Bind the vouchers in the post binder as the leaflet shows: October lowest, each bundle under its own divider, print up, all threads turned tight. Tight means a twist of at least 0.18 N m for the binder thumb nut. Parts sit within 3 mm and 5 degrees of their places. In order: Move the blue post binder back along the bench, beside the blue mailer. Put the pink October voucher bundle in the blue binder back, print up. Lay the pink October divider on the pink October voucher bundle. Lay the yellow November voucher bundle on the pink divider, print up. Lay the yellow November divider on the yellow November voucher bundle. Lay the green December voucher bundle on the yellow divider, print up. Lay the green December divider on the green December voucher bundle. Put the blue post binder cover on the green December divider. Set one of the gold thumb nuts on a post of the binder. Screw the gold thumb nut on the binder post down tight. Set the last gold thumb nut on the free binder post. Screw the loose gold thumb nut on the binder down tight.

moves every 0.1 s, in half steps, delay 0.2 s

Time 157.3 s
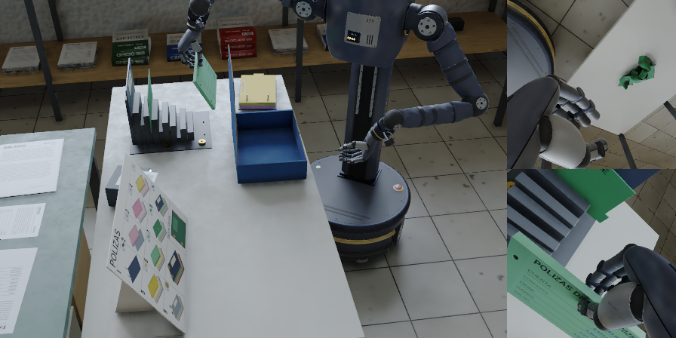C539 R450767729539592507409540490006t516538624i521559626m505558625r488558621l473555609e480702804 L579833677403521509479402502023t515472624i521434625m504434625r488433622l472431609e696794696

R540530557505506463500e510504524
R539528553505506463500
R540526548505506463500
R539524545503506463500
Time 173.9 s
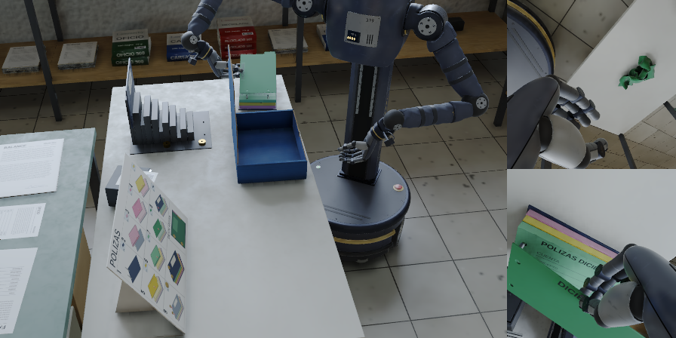C539 R486792757599508487494599514000t516542624i522553626m505552625r488550621l473549609e479716814 L579833677403521509479402502023t515472624i521434625m504434625r488433622l472431609e696794696

Rm500496498r501495497
hold
R500500500
R498504501498500499500
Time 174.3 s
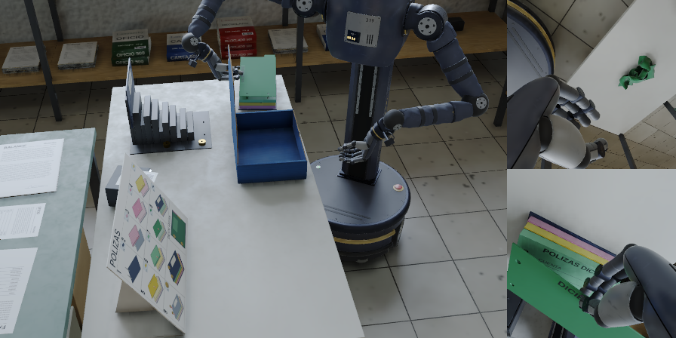C539 R486794756599510487492599515000t516542624i522553626m504552625r488550620l473549609e479718813 L579833677403521509479402502023t515472624i521434625m504434625r488433622l472431609e696794696

R498506501
R498508501
R498510501
R501510502
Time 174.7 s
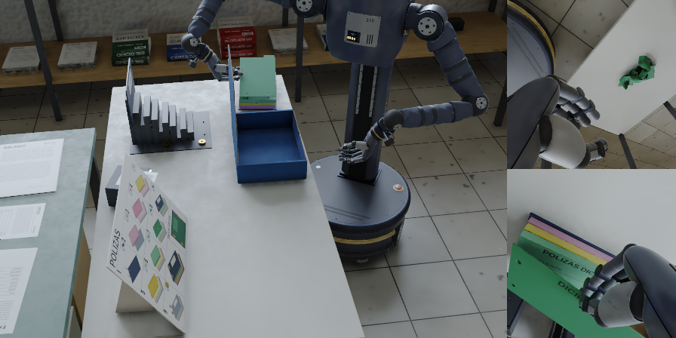C539 R486794756599509487493599513000t516542624i522553626m504552625r489550620l473549609e479719813 L579833677403521509479402502023t515472624i521434625m504434625r488433622l472431609e696794696

R503506503
R504504499
R501504496
R499504498t500526487m500497499r500495497
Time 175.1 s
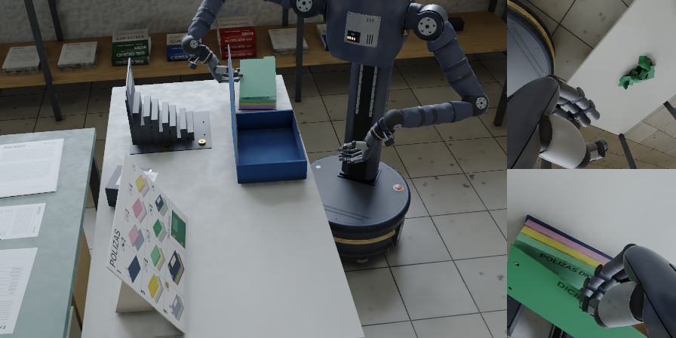C539 R486796756599509487493599513000t516542624i522553626m504552625r489550620l473549609e478720813 L579833677403521509479402502023t515472624i521434625m504434625r488433622l472431609e696794696

R498504501
hold
R501500502
hold
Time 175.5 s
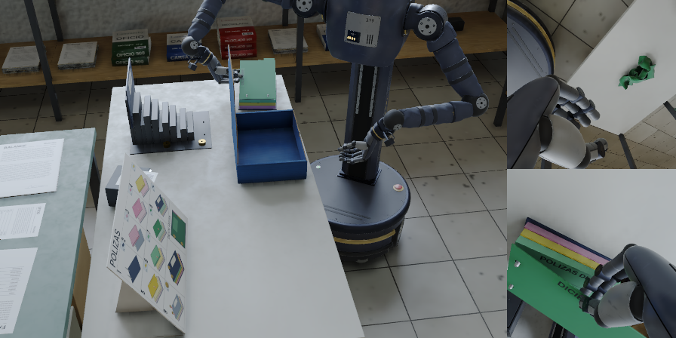C539 R486797756599509487493599513000t516542624i522553626m504552626r488550620l473549609e478721813 L579833677403521509479402502023t515472624i521434625m504434625r488433622l472431609e696794696

hold
R500502500497496511500t500524488i498482492m500497499
R499504498495492525500t499521490i498484493m500498500
R499504498495490533500t499519492i500485494m500499500
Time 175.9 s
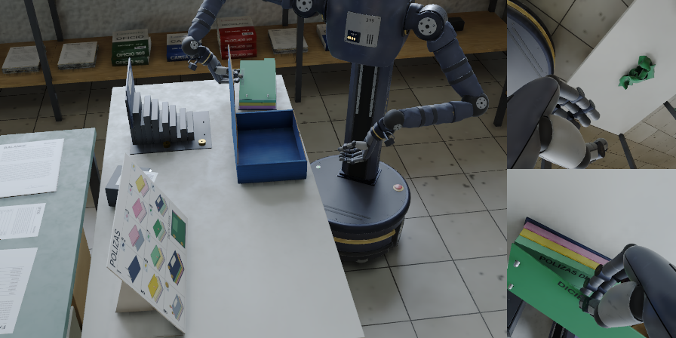C539 R486797756599510487492599513000t516542624i522553626m504552626r488550620l473549609e478720813 L579833677403521509479402502023t515472624i521434625m504434625r488433622l472431609e696794696

R500504500495490533500t500517493i502486494
R502504499495490533500t499516493
R502506499495490533500t499516494i498487495m500499500
R502506499495490533500t499515494i499488495
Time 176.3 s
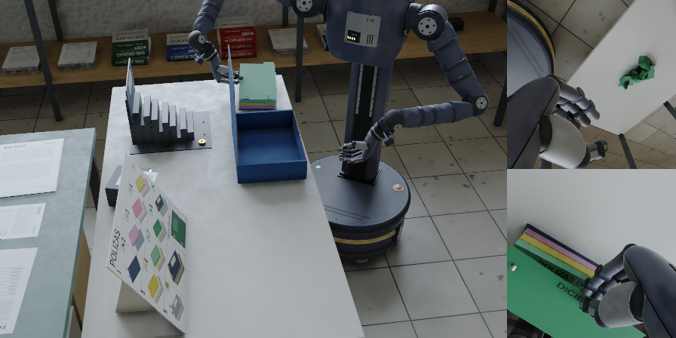C539 R486799756595532493469595508000t515541624i521553626m504553626r488551620l473549609e480714814 L579833677403521509479402502023t515472624i521434625m504434625r488433622l472431609e696794696

R502506501497492530500t499511496i500491497m500500499r501495497
R501502504498494520500t500504499i500497499m500500499r500498499
R498498507t500499500i500501500r500499499l500501500
R495496510t500498500i499502500m500501500r500500499l500502500
